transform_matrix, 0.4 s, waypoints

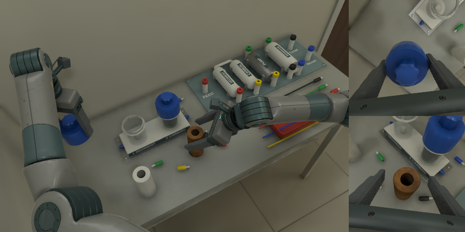R 623 159 113, 46 47 -75, 72 -70 0, 96. L 728 502 229, 0 0 -100, -57 -82 0, 84. Base. Camera 167 351 893, 57 -16 -80, -39 -92 -9
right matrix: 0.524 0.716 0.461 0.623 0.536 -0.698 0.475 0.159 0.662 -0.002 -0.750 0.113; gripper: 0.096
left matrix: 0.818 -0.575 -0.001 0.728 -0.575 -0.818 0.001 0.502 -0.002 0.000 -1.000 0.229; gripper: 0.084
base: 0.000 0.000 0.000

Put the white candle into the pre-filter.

right matrix: 0.515 0.728 0.452 0.615 0.544 -0.685 0.485 0.168 0.663 -0.004 -0.749 0.157
left gripper: 0.074
